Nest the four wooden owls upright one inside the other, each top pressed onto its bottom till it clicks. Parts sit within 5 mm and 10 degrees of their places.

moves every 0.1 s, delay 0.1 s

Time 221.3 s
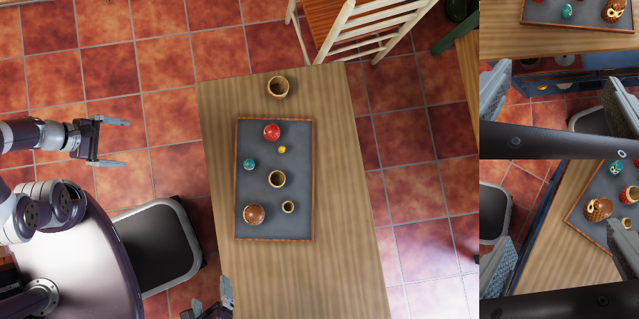C583 R492779206494582557570462561094e462672172 L437776297573569499491509401094e397672274

hold
B502505495
B509516484
L500500502 B516529471
R501500507 L501502507 B521538463
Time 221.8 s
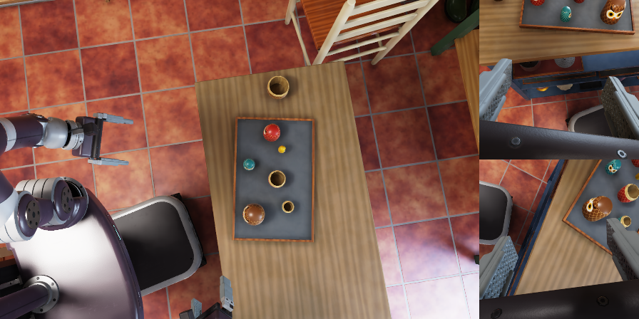C583 R492779206497581558572461558094e461672174 L440775299573568497487510401094e398672277

B522540462
B518533468
B511520480
hold
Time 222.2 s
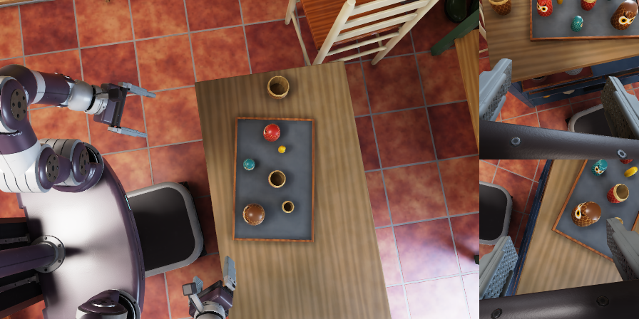C583 R494779219502582557578463551094e459672186 L452777317572569488477508403094e408672296

hold
hold
hold
hold
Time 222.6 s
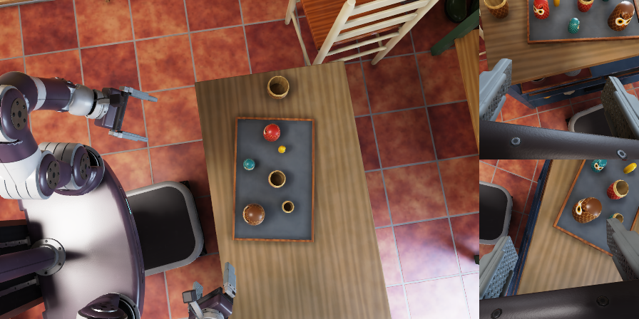C583 R493779215503581558578462550094e460672187 L452775313572569489477509403094e409671296

hold
hold
hold
hold
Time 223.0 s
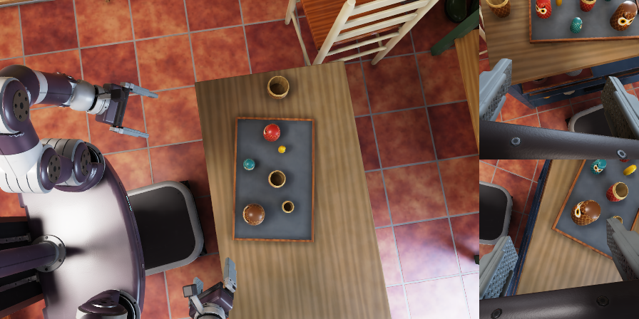C583 R494779217503582557578462550094e459672187 L453776315572569489477509403094e409672297

L506503498500501500500
L514508499500502500500
L525513498499503500500
L534518497499504500500
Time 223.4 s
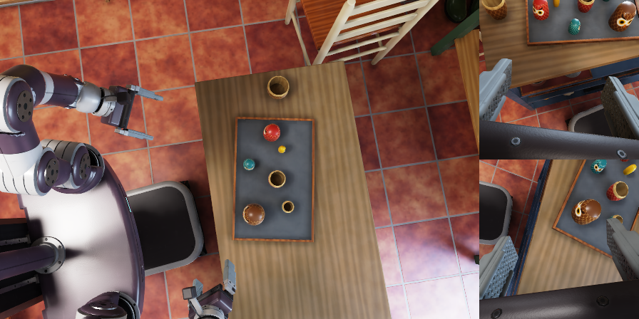C583 R493779217503582558578462550094e459672187 L457778314572569487475509404094e411673299

L541523496499506501500
L545524495499506501500
L546525494500506500500
L545525494500506500500
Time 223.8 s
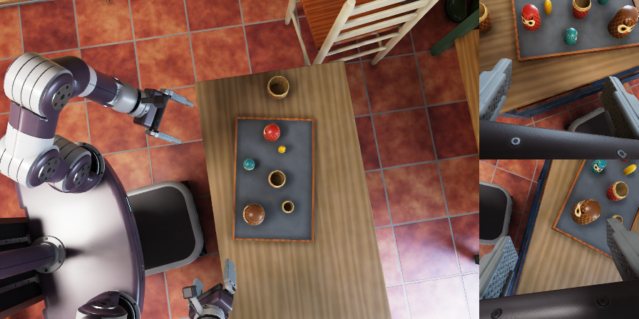C583 R494779217503582558578462550094e459672187 L476789313569570479466506406094e423681309

L545525494499506500500
L545525494499506500460
L545525494499506500460
L545524495499506500460
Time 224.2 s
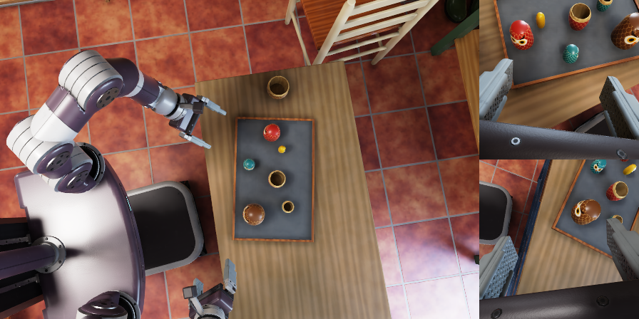C583 R494779217503582558578462550094e459672187 L496801310565570472457504410076e441692314

L545524495500505500485
L545525495500505500500
L545524495499506500500
L545524495499506500500
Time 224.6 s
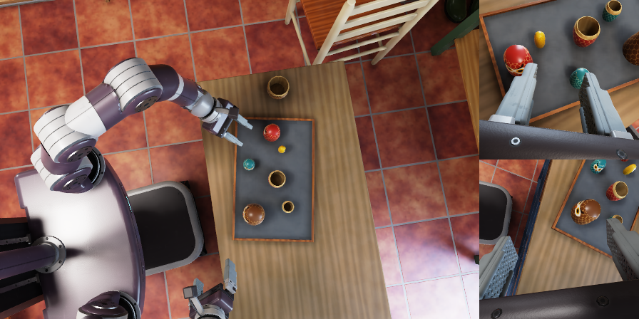C583 R494779217503582558578462550094e459672187 L516812308562570465448502414046e457705316

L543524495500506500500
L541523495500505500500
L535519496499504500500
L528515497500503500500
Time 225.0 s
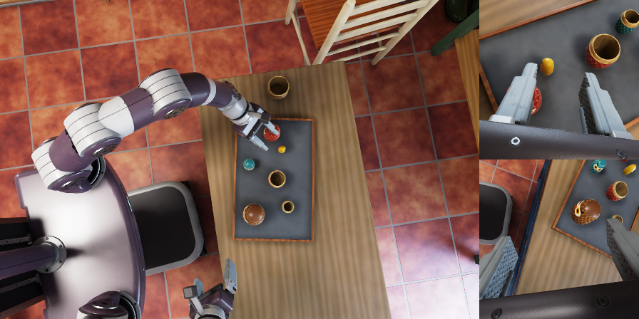C583 R494779217503582558578462550094e459672187 L535823306557571458441500419046e470720315

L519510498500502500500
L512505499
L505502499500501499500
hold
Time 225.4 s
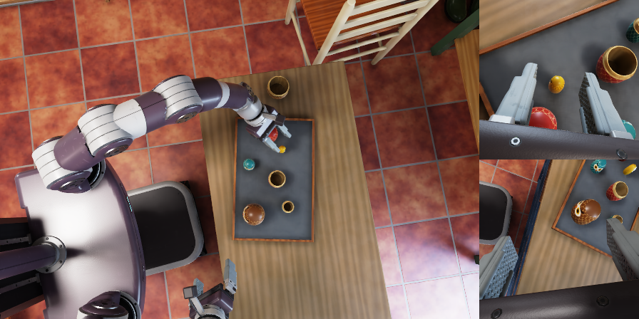C583 R494779217503582558578462550094e459672187 L543827305555571456438500421046e475728315

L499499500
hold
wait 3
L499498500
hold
